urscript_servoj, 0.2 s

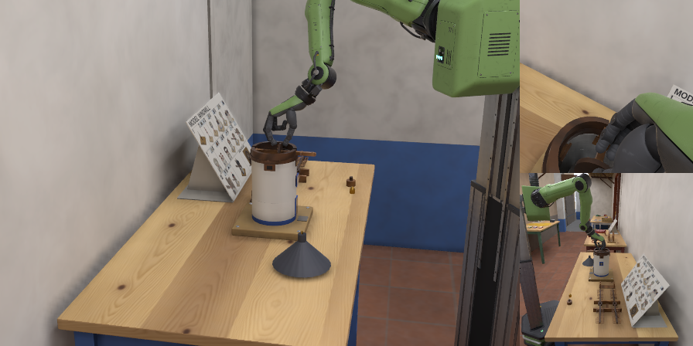R joints -60 133 125 -48 160, 450 -326 1061, 11 13 -98, 89 -45 4, 17, tips 15 32 124, 24 64 125, 6 64 125, -10 40 65. Torso joints 876. Base. Camera 978 1500 1643, -23 -91 -34, -97 25 0
servoj([-1.0394, 2.3130, 2.1830, -0.8377, 2.7897])
rq_move(210)
set_thumb([0.015, 0.032, 0.124])
set_index([0.024, 0.064, 0.125])
set_middle([0.006, 0.064, 0.125])
set_ring([-0.010, 0.040, 0.065])
set_torso([0.876])
set_base([0.000, 0.000, 0.0000])

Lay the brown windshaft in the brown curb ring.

servoj([-0.9856, 2.2474, 2.2154, -0.8492, 2.7166])
rq_move(195)
set_thumb([0.015, 0.028, 0.125])
set_index([0.024, 0.066, 0.125])
set_middle([0.006, 0.066, 0.125])
set_ring([-0.010, 0.040, 0.066])
set_base([0.000, 0.000, -0.0004])
